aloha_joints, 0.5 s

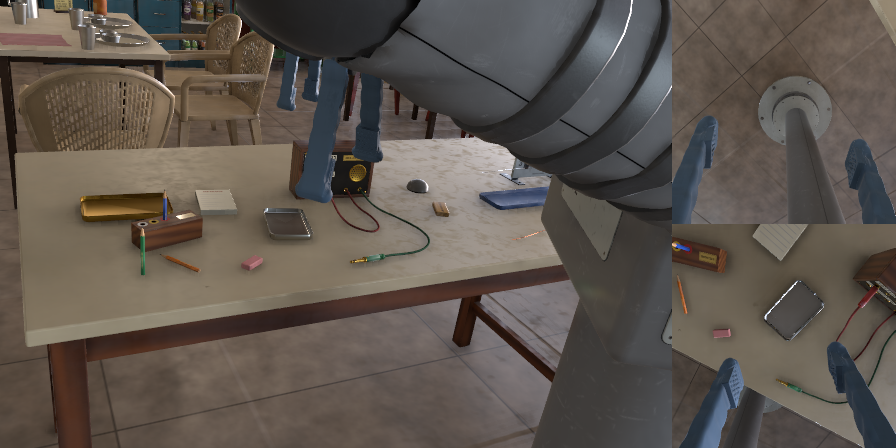R joints 125 -11 116 97 -98 -83 -30, 479 -492 273, 4 1 -100, -31 -95 -2, 84. L joints 112 25 -84 118 -103 115 -141, 360 34 336, 0 0 -100, -31 -95 0, 124. Camera 333 629 545, 4 -91 -42, -99 -10 11
[1.960, 0.435, -1.469, 2.051, -1.794, 2.000, -2.466, 1.00, 2.188, -0.192, 2.033, 1.693, -1.712, -1.455, -0.527, 0.68]

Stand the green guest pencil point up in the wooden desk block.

[1.968, 0.537, -1.503, 2.046, -1.812, 2.020, -2.474, 1.00, 2.143, -0.290, 2.201, 1.744, -1.519, -1.289, -0.951, 0.30]
